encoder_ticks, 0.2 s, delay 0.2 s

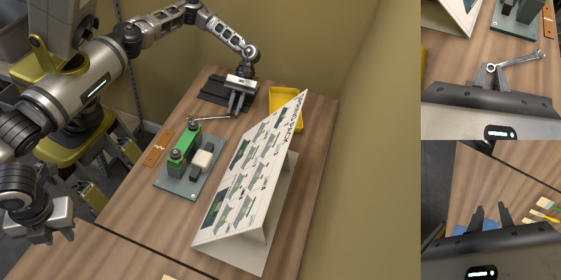R joints 150 86 -120 125 -69 112 93, 286 -353 166, 0 0 -100, 77 64 0, 32. L joints 72 81 -83 98 -46 66 -83, 406 296 21, 8 -74 -67, -99 -10 0, 18. Torso joints 360. Base. Camera 677 -447 823, -27 57 -78, 89 46 2
3757,3026,678,3473,1266,3317,3101,32,2865,2969,1101,3159,1528,2797,1106,18,360,0,0,2048

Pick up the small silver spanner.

3757,3027,678,3473,1266,3317,3101,32,2861,2966,1100,3153,1530,2797,1102,33,360,0,0,2048
